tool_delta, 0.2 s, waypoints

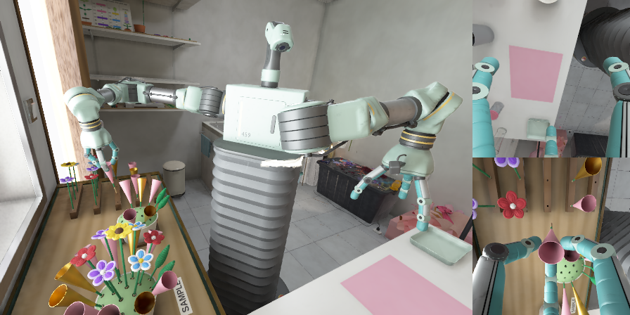R -455 351 745, 6 97 22, 100 -5 -2, 31, tips 0 -24 146, 20 11 147, -21 12 146. L 406 266 462, 0 100 0, -92 0 38, 142, tips 0 82 147, 71 -41 147, -71 -41 147. Base. Camera 591, 3 36 93, 100 -8 0

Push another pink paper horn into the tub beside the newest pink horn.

R401541490496517498486t500501499i497499499m503499499 L499501501500500500500 B500500500
